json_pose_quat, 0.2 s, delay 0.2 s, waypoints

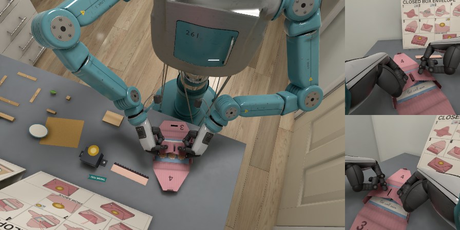R 464 -62 864, -8 61 -79, 99 13 0, 0, tips 21 44 80, 17 48 125, 6 44 75. L 458 -5 859, 8 -61 -79, -99 -13 0, 0, tips 21 -44 80, 18 -47 124, 6 -43 75. Base. Camera 718 -29 1733, -40 -3 -92, -19 98 5
{"right": {"position": [0.464, -0.062, 0.864], "rotation": [0.244, -0.624, -0.710, -0.216], "gripper": 0.000, "thumb": [0.021, 0.044, 0.080], "index": [0.017, 0.048, 0.125], "middle": [0.006, 0.044, 0.075]}, "left": {"position": [0.458, -0.005, 0.859], "rotation": [0.215, 0.709, -0.624, 0.247], "gripper": 0.000, "thumb": [0.021, -0.044, 0.080], "index": [0.018, -0.047, 0.124], "middle": [0.006, -0.043, 0.075]}, "base": [0.000, 0.000, 0.000]}

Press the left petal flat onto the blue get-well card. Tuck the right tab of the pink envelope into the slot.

{"right": {"position": [0.464, -0.063, 0.856], "rotation": [0.251, -0.623, -0.708, -0.220], "thumb": [0.022, 0.045, 0.082], "index": [0.017, 0.047, 0.125]}, "left": {"position": [0.458, -0.007, 0.855], "rotation": [0.219, 0.707, -0.624, 0.250], "thumb": [0.022, -0.044, 0.080], "index": [0.017, -0.048, 0.125], "middle": [0.006, -0.044, 0.075]}}
